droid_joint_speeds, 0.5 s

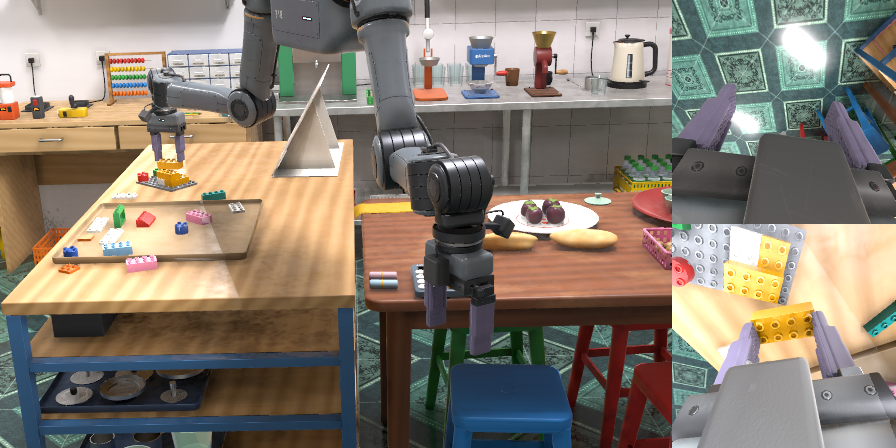R joints -1 13 62 87 36 -101 35, 173 -678 949, -1 0 -100, -73 69 0, 57. L joints 6 22 67 81 13 -104 -81, 203 737 1000, 0 0 -100, 0 -100 0, 94. Torso joints 612. Base. Camera 852 1653 1527, -43 -85 -31, -89 46 -3

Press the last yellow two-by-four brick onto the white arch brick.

[0.08, 0.22, 0.15, -0.33, 0.18, 0.06, 0.30, 0.50, 0.00, 0.00, 0.00, 0.00, 0.00, 0.00, 0.00, 0.00, 0.000, 0.000, 0.000, 0.000]
